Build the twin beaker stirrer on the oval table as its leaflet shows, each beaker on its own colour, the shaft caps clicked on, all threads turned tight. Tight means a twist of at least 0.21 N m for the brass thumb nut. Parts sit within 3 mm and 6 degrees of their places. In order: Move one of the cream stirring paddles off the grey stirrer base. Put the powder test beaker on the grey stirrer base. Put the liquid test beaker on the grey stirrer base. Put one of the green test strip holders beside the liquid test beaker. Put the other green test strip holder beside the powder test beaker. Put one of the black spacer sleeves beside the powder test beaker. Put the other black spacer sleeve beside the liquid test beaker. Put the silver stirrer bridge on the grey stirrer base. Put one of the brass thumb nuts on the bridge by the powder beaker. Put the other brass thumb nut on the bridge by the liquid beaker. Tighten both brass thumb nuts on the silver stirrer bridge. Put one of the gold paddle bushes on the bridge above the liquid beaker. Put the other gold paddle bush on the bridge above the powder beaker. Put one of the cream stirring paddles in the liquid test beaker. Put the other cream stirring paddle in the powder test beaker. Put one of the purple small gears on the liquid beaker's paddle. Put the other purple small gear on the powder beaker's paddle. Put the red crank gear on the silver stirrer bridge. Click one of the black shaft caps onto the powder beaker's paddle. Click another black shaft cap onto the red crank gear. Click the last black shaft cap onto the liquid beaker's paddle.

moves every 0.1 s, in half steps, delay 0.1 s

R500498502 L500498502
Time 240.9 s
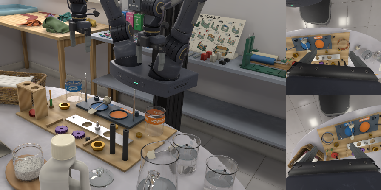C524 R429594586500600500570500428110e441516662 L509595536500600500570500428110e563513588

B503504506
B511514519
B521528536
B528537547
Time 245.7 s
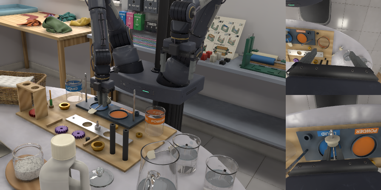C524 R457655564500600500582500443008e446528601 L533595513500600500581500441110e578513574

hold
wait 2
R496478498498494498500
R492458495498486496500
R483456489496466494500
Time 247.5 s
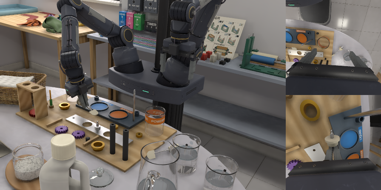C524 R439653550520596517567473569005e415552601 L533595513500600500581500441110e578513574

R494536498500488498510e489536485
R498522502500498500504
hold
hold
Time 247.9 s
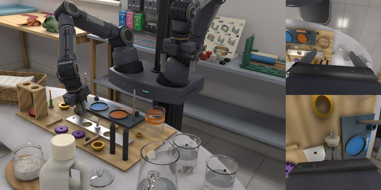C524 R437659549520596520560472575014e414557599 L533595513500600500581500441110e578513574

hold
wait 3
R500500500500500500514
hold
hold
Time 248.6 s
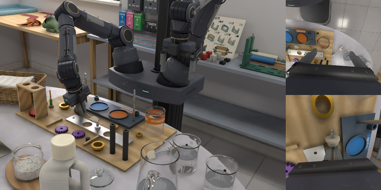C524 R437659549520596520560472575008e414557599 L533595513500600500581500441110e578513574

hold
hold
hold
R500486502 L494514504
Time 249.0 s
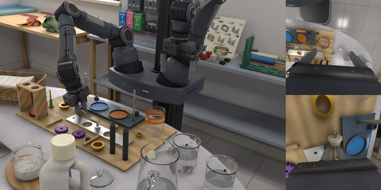C524 R437659549520596520560472575022e414557599 L533595513500600500581500441110e578513574

R500464502 L480540507
R498446506498506502500 L467570512
R493436515496520504500 L457594517
R486432525494540506500 L451608519498500500497
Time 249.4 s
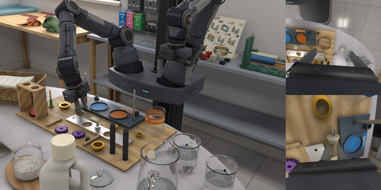C524 R437652549519596519563473573022e415550604 L529606514500600500581500441110e573514567

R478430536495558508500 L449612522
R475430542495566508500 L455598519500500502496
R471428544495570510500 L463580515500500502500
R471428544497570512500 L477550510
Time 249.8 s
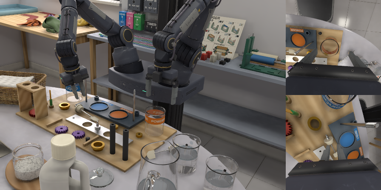C524 R432637556519598507588480542022e418535620 L519627518500600501581500441106e563517553

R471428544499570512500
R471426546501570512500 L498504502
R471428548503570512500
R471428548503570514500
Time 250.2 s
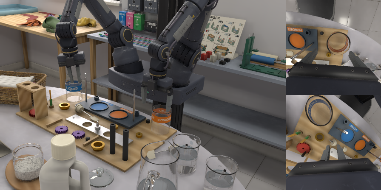C524 R426622565511599498599489494022e427522635 L516632519500600500581500441106e561518551

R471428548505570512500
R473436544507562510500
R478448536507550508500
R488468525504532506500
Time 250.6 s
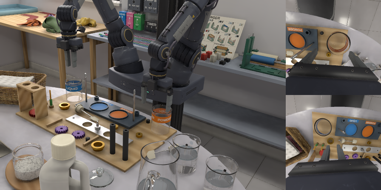C524 R420609575502600498586497449022e436517646 L516632518500600500581500441106e561518551

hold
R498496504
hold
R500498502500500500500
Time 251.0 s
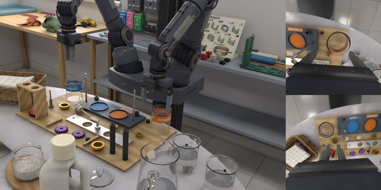C524 R419606577500600499581500441022e436516647 L516632518500600500581500441106e561518551

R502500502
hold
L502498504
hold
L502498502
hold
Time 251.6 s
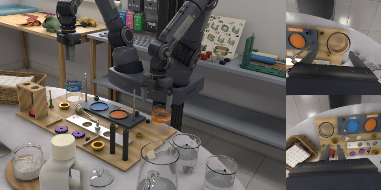C524 R419606577500600499581500441022e436516647 L517632519500600500581500441106e561518551

hold
L527500512
L550500521
L541498517498502500500
hold
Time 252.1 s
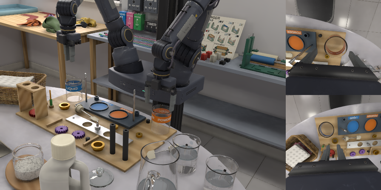C524 R419606577500600499581500441022e436516647 L523632521500600500581500441106e566516555

L502500502
hold
L502502502
L500520502
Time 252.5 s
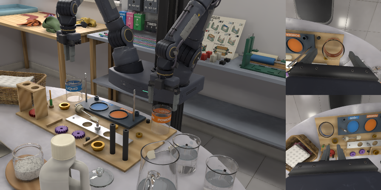C524 R419606576500600499581500441022e436516647 L524632521500600499580500441106e566516555

L500540500502498500500
L500548500
L500544500500500500500
L500528502
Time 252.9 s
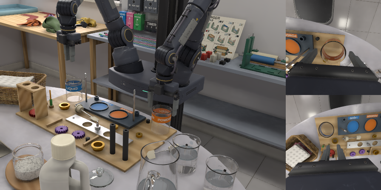C524 R419606576500600499581500441022e436516647 L523639521500600500581500441106e562518550

hold
hold
L500498502500500500460
L500498502500500500460
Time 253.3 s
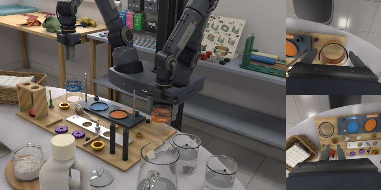C524 R419606577500600499581500441022e436516647 L523643521500600500581500441106e560520547

L500498502500500500460
L502498502500500500460
L502498502500500500460
L502498500500500500490
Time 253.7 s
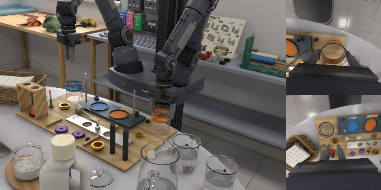C524 R419606577500600499581500441022e436516647 L523643521500600500581500441084e560520547

L500498500498500500490
L500498502498500500490
hold
hold
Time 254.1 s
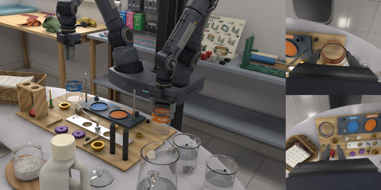C524 R419606577500600499581500441022e436516647 L523643521500600500581500441084e560520548

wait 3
L503476512
L502450526
L501426548
L493422569
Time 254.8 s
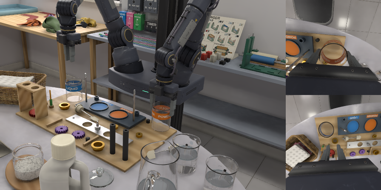C524 R419606576500600499581500441022e436516647 L524638524500600499581500441084e563517552

L465436579
L435456579
L413478570
L402492561
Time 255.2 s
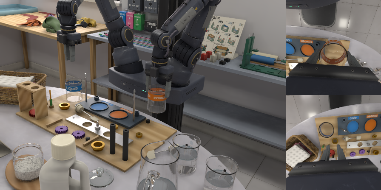C524 R419606577500600499581500441022e436516647 L514624540500600499581499441084e567514563

L396502556
L391508548
L394524526
L400538501
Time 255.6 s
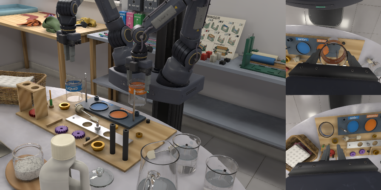C524 R419606577500600499581500441022e436516647 L493625550501600499581499441084e548516555

L421542484
L446536476
L475520482
hold
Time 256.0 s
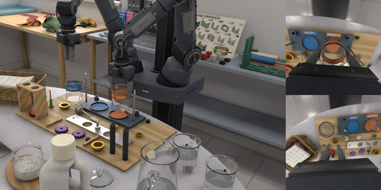C524 R419606577500600499581500441022e437516647 L478633546501600500581499441084e535521549

hold
hold
L502508500
L502516500
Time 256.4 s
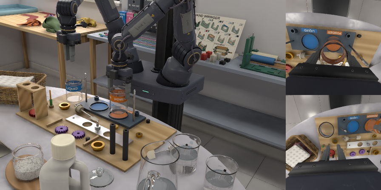C524 R419606577500600499581500441022e437516647 L477634546500600500581500441084e534521549

L502516500
L500510500
L502508502
L502510502
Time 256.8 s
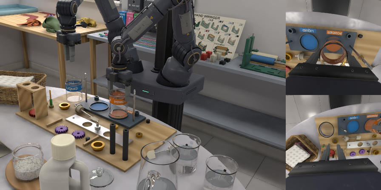C524 R419606577500600499581500441022e437516647 L477637546500600500581500441084e532522548

L502510500
L500508500
L500504500
hold
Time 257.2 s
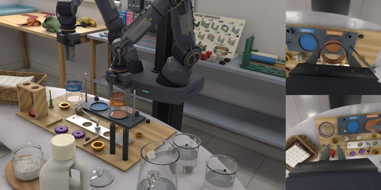C524 R419606577500600499581500441022e437516647 L477639546500600500581500441084e531523547

L502500502
hold
L502500502500500500513
hold
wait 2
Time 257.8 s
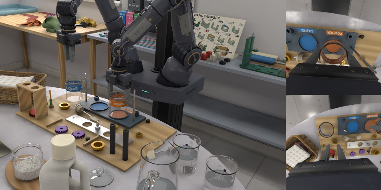C524 R419606577500600499581500441022e437516647 L477639546500600500581500441095e531523547

R502502504500500500524 L502496500
R501528516 L502476500
R500558532500500500540 L502454502
R501588548502500500540 L500434502
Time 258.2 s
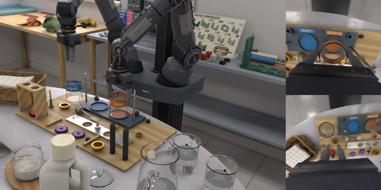C524 R419610579500600499581500441037e436516647 L477636546500600500581500441097e534522548

R502600556500500500540 L504426500
R502590550500500500540 L521420484
R503568540500500500533 L542416469
R504536522 L565430453
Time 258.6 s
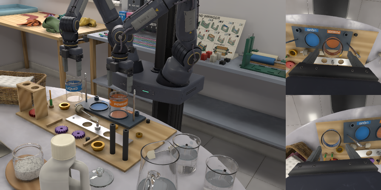C524 R418627588500600500581500441088e433518646 L479623545500600500581500441097e542518552

L582446442
L588460438
L586462438
L572470447
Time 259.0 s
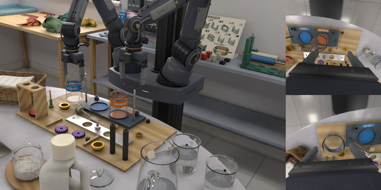C524 R419632591500600500581500441106e432518645 L496610532500600500581500441097e562514559

L553478462
L529488480
hold
hold
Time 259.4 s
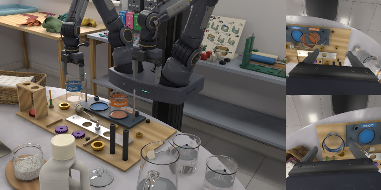C524 R419632590500600500581500441106e432518645 L506606525500600500581500441097e567514562

L500500502500500500500
hold
R502502502
R502520500
R502540500
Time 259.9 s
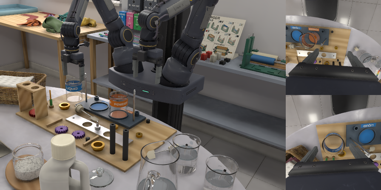C524 R419633590500600500581500441106e431519644 L506606525500600500581500441097e567514562

R500550502e472520472
R500546502e474518474
R502528502e483512483
hold
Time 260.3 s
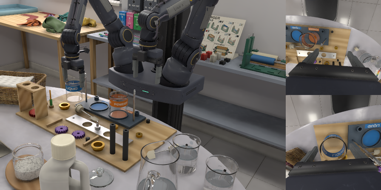C524 R419642590501600500581500441106e427522638 L506606525500600500581500441097e567514562

L502498502
R500498502500500502460
R500498502500500502460
R500498500500500500460
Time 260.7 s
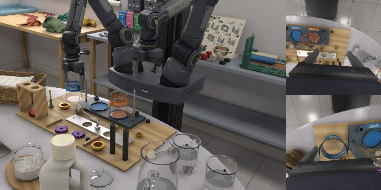C524 R419643590500600500581500441106e427522638 L506606525500600500581500441097e567514562

hold
R500500502498500500460
R502500502498500500460
R502500502500500500490
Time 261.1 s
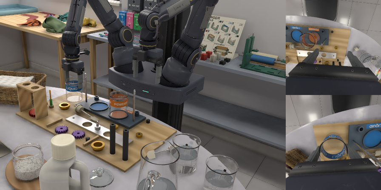C524 R419642590500600500581500441082e427522638 L506606525500600500581500441097e567514562

R502500502500500500490
R502500502500500500490
hold
hold
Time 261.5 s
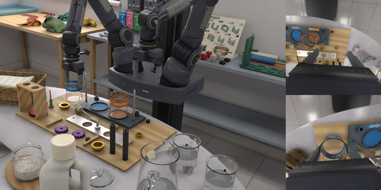C524 R419642590500600500581500441082e427522638 L506606525500600500581500441097e567514562

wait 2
R515478507
R531456516
R558440528
R581438536
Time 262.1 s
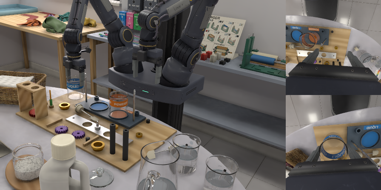C524 R423637592500600500581500441082e433518645 L506606525500600500581500441097e567514562

R598440531
R601448515
R601464485
R595482453
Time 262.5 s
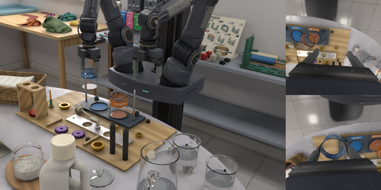C524 R442625597499600500581500441082e442514655 L506606525500600500581500441097e567514562

R575504421
R545518403
R518530390
R495536396
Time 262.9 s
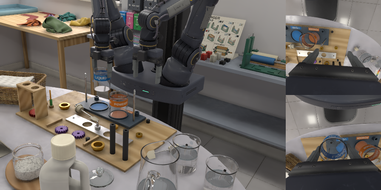C524 R456627581500600501581500441082e438517633 L506606525500600500581500441097e567514562

R486532413
R485524435
R491512465
hold
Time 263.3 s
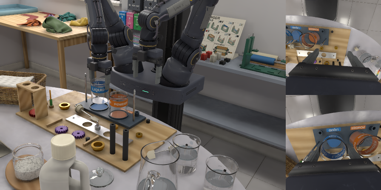C524 R453633564500600500581500441082e436522619 L506606525500600500581500441097e567514562

hold
hold
R500508502
R500516502
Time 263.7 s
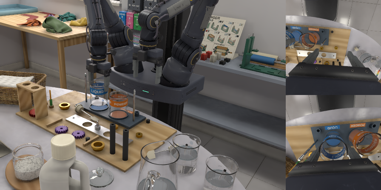C524 R453634563500600500581500441082e436523619 L506606525500600500581500441097e567514562

R500516502
R500510500
R500508502
R500510502
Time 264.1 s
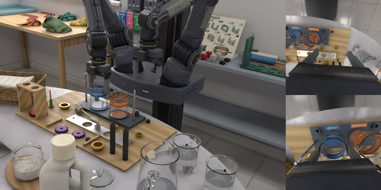C524 R453637563500600500581500441082e435524617 L506606525500600500581500441097e567514562

R500510502
R500510502
hold
hold
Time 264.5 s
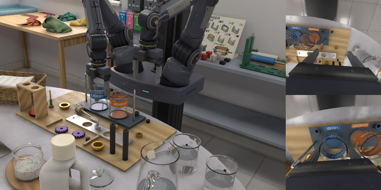C524 R453639563500600500581500441082e435524616 L506606525500600500581500441097e567514562

R500500502500500502514
hold
hold
hold
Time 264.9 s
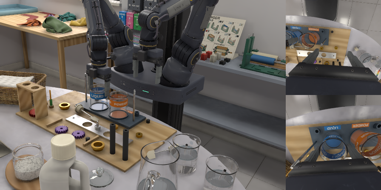C524 R453639564499600500581501441096e436524615 L506606525500600500581500441097e567514562

R502496500
R502476500
R498452500498500500494
R477438490
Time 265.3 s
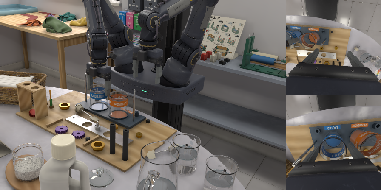C524 R453635563499600499581500441096e436523619 L506606525500600500581500441097e567514562

R454440477498500500484e484496531
R427444465498500502500
R407448462496500502470
R392460474494500504500
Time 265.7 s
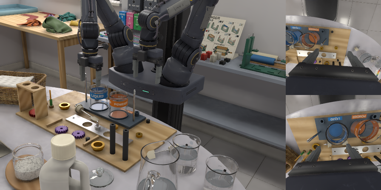C524 R439623556498600498581500441071e433522624 L506606525500600500581500441097e567514562

R381472488494500504482
R376486503494500504500
R379500515494502504486
R384516530494502506500
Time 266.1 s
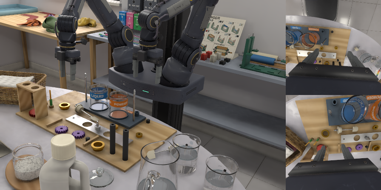C524 R414620556496600494581500441039e427524628 L506606525500600500581500441097e567514562

R389530542494500506490
R404546553494500504500
R420558560494500504495
R440556556
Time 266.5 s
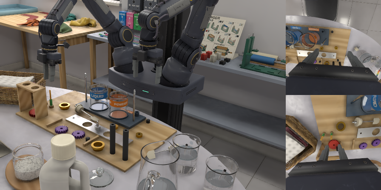C524 R395627564493599490581500441024e422527632 L506606525500600500581500441097e567514562

R459542543498500502500
R478524524
hold
R500498502
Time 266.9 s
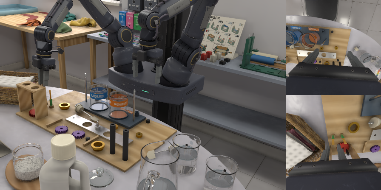C524 R387635571492599489581500441024e418529635 L506606525500600500581500441097e567514562

hold
R502500502
R502518502e488510497
R502536502
R502546502
